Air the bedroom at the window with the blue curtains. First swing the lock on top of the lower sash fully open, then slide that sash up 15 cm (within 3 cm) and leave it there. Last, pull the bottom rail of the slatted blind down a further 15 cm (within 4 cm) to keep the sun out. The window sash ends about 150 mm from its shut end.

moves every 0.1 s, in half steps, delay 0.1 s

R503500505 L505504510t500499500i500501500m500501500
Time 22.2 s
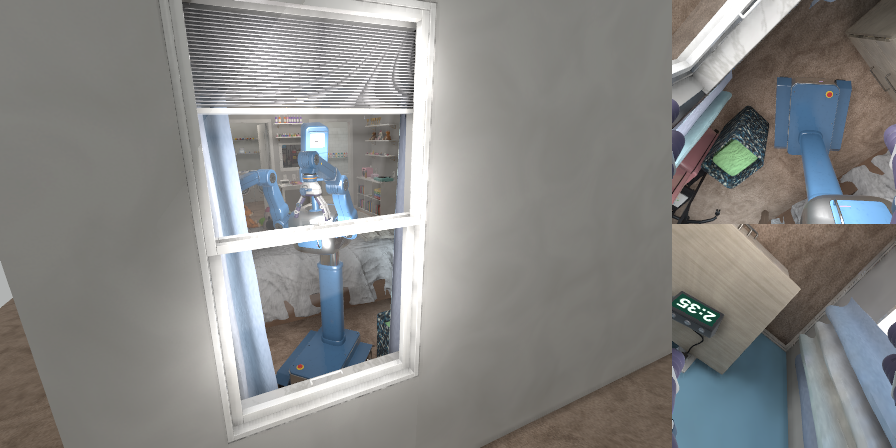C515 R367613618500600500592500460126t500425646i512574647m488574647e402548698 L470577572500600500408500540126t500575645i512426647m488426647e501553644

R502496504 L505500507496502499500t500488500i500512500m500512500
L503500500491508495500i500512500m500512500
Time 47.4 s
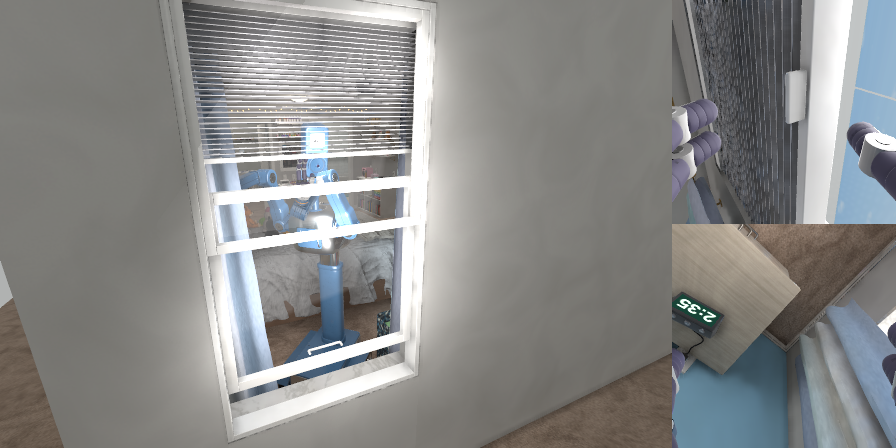C515 R367612618500600500592500460126t500425646i512574647m488574647e402548698 L469528558522416450536554424084t500551646i512450646m488450646e489550663

hold
hold
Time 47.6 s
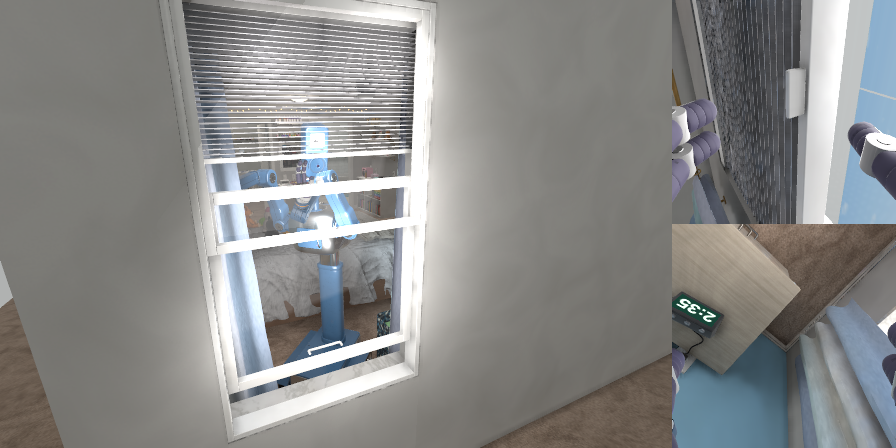C515 R367612618500600500592500460126t500425646i512574647m488574647e402548698 L469529559522415452537553424084t500551646i512449646m488450646e488550663

hold
hold
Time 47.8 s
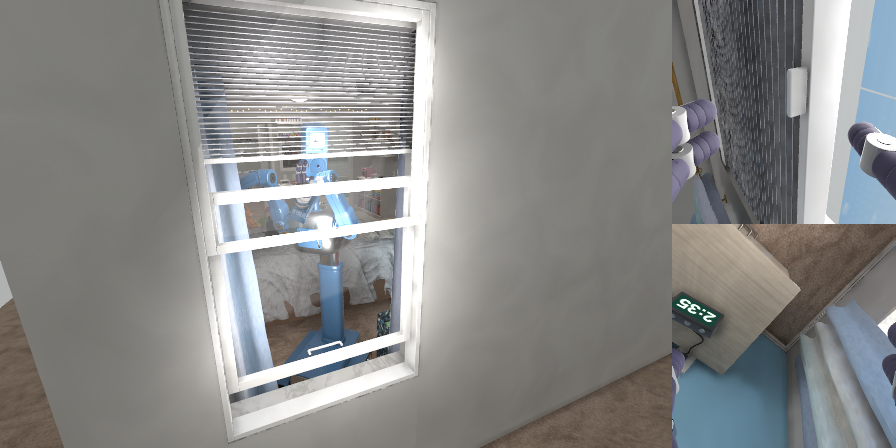C515 R367612618500600500592500460126t500425646i512574647m488574647e402548698 L469529559522415452537553424084t500551646i512449646m488450646e488550662

hold
hold
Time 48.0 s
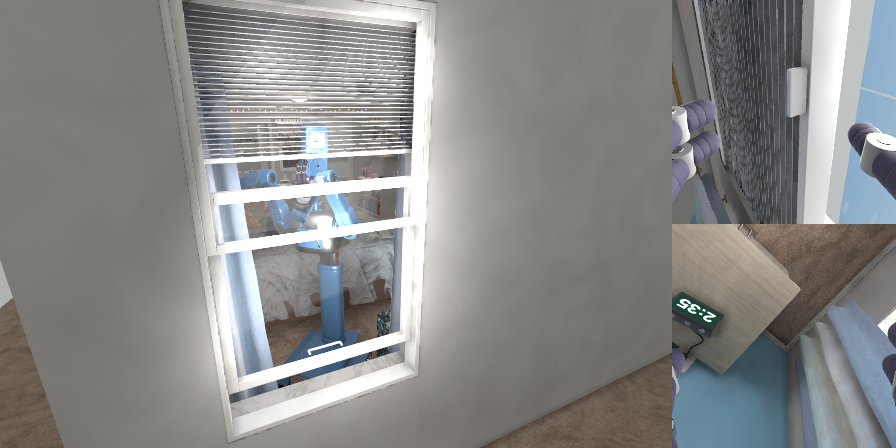C515 R367612618500600500592500460126t500425646i512574647m488574647e402548698 L469529559522415452537553424084t500551646i512449646m488450646e488550662

L500498506
hold
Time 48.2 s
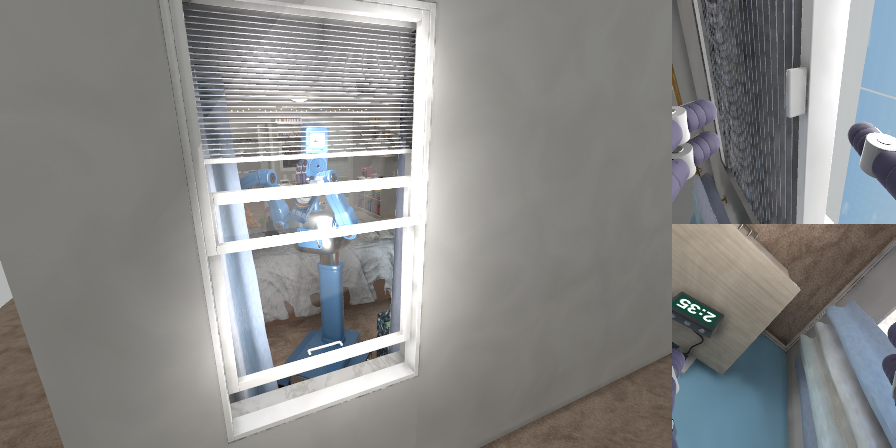C515 R367612618500600500592500460126t500425646i512574647m488574647e402548698 L469529559522415452537553424084t500551646i512449646m488450646e488550662

hold
hold
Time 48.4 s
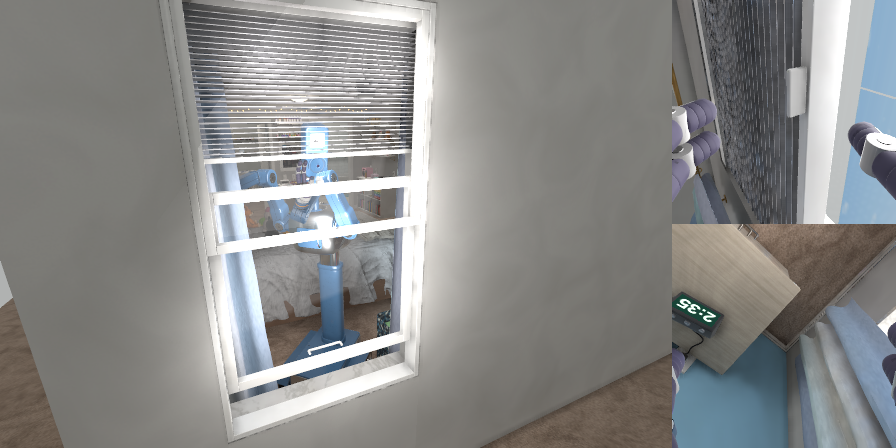C515 R367612618500600500592500460126t500425646i512574647m488574647e402548698 L469529559522415452537553424084t500551646i512449646m488450646e488550662

done
